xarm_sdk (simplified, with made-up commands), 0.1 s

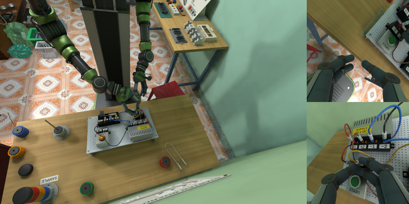R 386 153 92, 65 56 -51, 50 -82 -27, 0, tips 0 -4 142, 12 9 147, -12 -1 142. L 239 185 38, 62 7 -78, 60 -69 41, 16, tips 0 17 145, 12 -16 146, -12 -16 147. Base. Camera 734 119 801, -49 16 -86, 9 99 13
right.set_servo_cartesian([386.3, 153.0, 92.5, -151.9, -55.0, 7.7])
right.set_gripper_position(0)
right.move_thumb(0.0, -3.9, 142.4)
right.move_index(11.5, 9.3, 146.8)
right.move_middle(-11.5, -1.3, 142.4)
left.set_servo_cartesian([239.3, 185.5, 37.9, 152.7, -28.0, 54.2])
left.set_gripper_position(108)
left.move_thumb(0.0, 16.9, 145.4)
left.move_index(11.5, -16.1, 146.5)
left.move_middle(-11.5, -16.5, 146.7)
base.move(0.0, 0.0, 0.0)

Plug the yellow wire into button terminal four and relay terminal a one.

right.set_servo_cartesian([389.5, 154.3, 83.7, -152.4, -54.3, 7.8])
right.move_thumb(0.0, 21.4, 125.8)
right.move_index(11.5, -17.6, 132.1)
right.move_middle(-11.5, -15.9, 133.4)
left.set_servo_cartesian([240.3, 185.6, 37.6, 152.8, -27.8, 54.2])
left.set_gripper_position(109)
left.move_thumb(0.0, 16.8, 145.4)
left.move_index(11.5, -15.9, 146.5)
left.move_middle(-11.5, -16.1, 146.6)
base.move(0.2, 0.0, 0.0)
